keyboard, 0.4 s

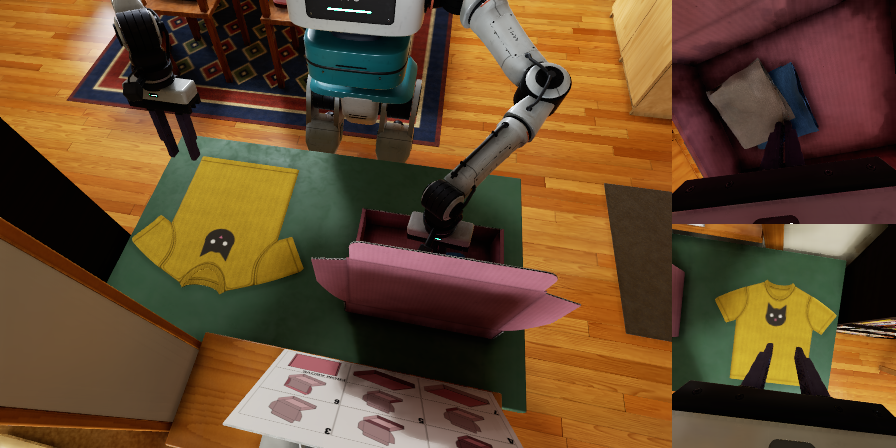R -368 652 555, -5 98 -20, -98 0 22, 40. L 203 876 380, 13 99 -4, -93 14 35, 4. Base. Camera 903, -4 87 49, 100 5 0

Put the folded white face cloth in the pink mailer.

L> a3 w1 x4
